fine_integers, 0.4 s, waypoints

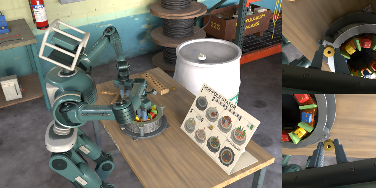R 395 -116 145, 1 0 -100, 59 -81 1, 24. L 321 113 142, 0 1 -100, 88 -48 0, 24. Base. Camera 279 -1450 1130, 7 85 -53, 99 -12 -5
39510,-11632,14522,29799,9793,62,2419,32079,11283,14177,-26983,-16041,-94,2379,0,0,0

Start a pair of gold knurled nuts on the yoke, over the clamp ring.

38849,-10913,14208,29393,10956,65,0,31027,10550,13976,-26873,-16217,38,49,-2,-1,-1
